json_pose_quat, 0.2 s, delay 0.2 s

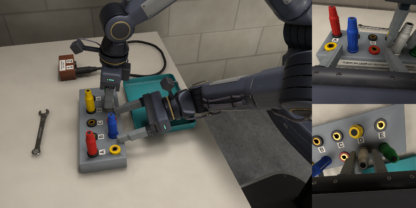R 605 -305 77, 15 -6 -99, -35 -94 0, 34. L 598 -226 54, 94 -21 -27, -21 -98 0, 90. Camera 731 289 585, -31 -69 -66, -92 39 2
{"right": {"position": [0.605, -0.305, 0.077], "rotation": [0.015, 0.981, -0.177, 0.079], "gripper": 0.034}, "left": {"position": [0.598, -0.226, 0.054], "rotation": [0.065, 0.791, -0.086, 0.602], "gripper": 0.090}}

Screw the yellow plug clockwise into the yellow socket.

{"right": {"position": [0.641, -0.311, 0.079], "rotation": [0.001, 0.993, -0.115, 0.008]}, "left": {"position": [0.597, -0.225, 0.046], "rotation": [0.064, 0.798, -0.088, 0.592]}}
